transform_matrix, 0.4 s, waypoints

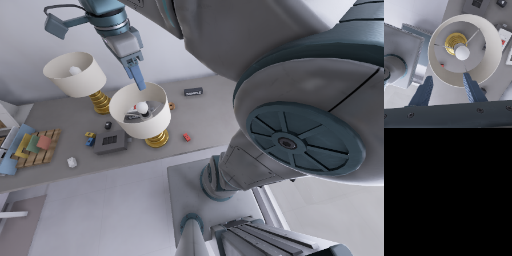R 325 225 418, 0 -1 -100, 90 44 -1, 54. Base. Head -12 59. Camera -10 136 657, 51 -11 -85, -21 -98 0
matrix: -0.441 0.898 -0.003 0.325 0.898 0.441 -0.007 0.225 -0.005 -0.006 -1.000 0.418; gripper: 0.054
base: 0.000 0.000 0.000
head: -0.216 1.024

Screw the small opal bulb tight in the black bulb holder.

done
